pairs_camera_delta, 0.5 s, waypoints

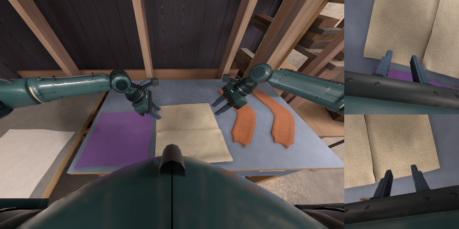R 208 -27 541, -50 56 66, -6 -79 61, 40. L -65 -8 523, 49 49 72, 11 79 -61, 40. Base. Head 0 50. Camera 1244, 0 -64 -77

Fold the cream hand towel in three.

R: position x=-15 y=-71 z=+79 rotation rx=+0.1 ry=+22.9 rz=-21.0 | L: position x=-1 y=-72 z=+78 rotation rx=-5.9 ry=-22.1 rz=+20.7 | base forward=+0 left=+0 turn_left=+0.0
